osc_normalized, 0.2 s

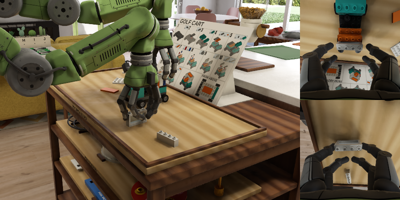R 428 -205 51, 0 0 -100, 100 9 0, 57, tips 19 -40 147, 18 33 146, -18 10 141, -18 -10 140. L 602 -33 115, 0 0 -100, -9 100 0, 80, tips 18 47 146, 18 -49 147, -18 -43 146, -18 43 146. Base. Camera -14 -950 404, 50 80 -34, 85 -53 1

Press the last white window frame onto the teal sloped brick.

[0.002, -0.001, 0.071, 0.000, 0.000, 0.000, 0.34, 0.000, 0.043, -0.021, 0.000, -0.045, -0.034, 0.000, -0.028, -0.010, 0.000, 0.029, -0.010, 0.023, 0.102, 0.145, 0.001, 0.002, -0.070, -0.19, 0.002, -0.008, 0.000, 0.000, 0.007, 0.000, 0.000, 0.000, 0.000, 0.000, 0.000, 0.000, 0.000, 0.000, 0.000]
